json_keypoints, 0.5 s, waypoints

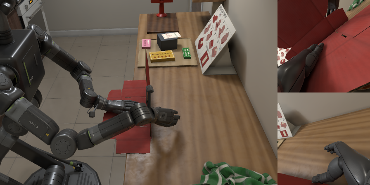R 645 -104 937, -5 82 -57, 97 -9 -21, 95, tips 20 -4 124, 21 105 124, 4 107 125, -12 107 122, -28 103 103. L 471 -2 807, 43 0 -90, -90 0 -43, 29, tips 56 -104 74, 27 -143 96, 5 -153 102, -18 -145 98, -40 -122 86. Base. Camera 581 -1081 1746, -3 81 -58, 100 0 -5
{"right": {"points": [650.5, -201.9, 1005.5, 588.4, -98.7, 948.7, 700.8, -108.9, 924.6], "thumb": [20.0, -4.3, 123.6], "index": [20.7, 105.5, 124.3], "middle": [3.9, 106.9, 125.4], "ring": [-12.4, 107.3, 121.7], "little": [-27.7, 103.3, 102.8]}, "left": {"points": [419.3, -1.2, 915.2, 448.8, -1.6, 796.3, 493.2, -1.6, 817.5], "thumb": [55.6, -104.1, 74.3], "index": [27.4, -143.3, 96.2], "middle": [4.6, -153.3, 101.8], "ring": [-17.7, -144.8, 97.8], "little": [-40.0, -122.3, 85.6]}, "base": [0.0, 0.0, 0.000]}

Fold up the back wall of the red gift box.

{"right": {"points": [617.1, -187.6, 991.5, 542.0, -99.1, 926.0, 656.1, -93.0, 906.1], "thumb": [18.5, -8.7, 122.4], "index": [20.6, 104.9, 124.9], "middle": [4.7, 107.2, 125.4], "ring": [-12.5, 107.2, 121.8], "little": [-27.6, 104.5, 102.5]}, "left": {"points": [422.8, 0.1, 909.8, 453.8, -0.3, 792.6, 485.2, -0.3, 805.9], "thumb": [54.8, -104.0, 74.2], "index": [26.3, -141.1, 100.4], "middle": [5.4, -146.5, 109.0], "ring": [-17.6, -139.5, 103.6], "little": [-40.0, -123.3, 84.6]}}
